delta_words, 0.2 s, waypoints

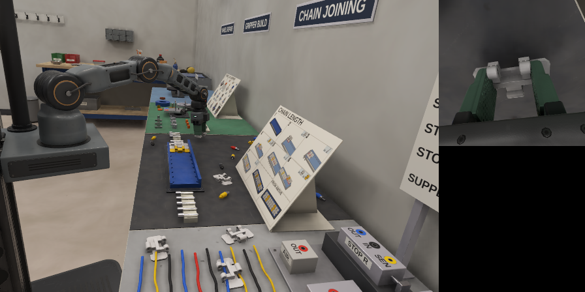R -63 408 1361, 10 99 -4, 35 0 94, 42. Base. Camera 456, 3 33 94, 100 -8 0

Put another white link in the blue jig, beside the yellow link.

R left 7 up 32 near 34 cw 7 close 10 B500500500
